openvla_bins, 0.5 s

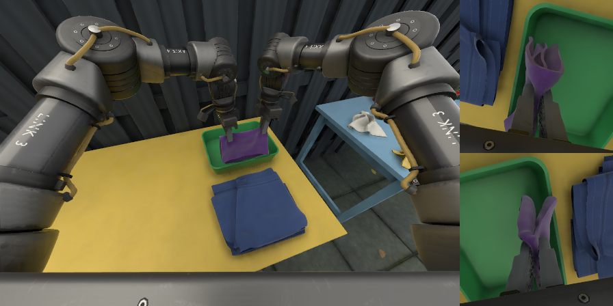R 137 -96 638, -5 73 68, 31 66 -68, 8. L -2 -62 610, 12 69 71, -30 -66 69, 8. Base. Camera 1418, 0 -65 -76

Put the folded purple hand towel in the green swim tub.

128 132 129 124 128 128 1 129 131 129 122 130 127 11 128 128 128
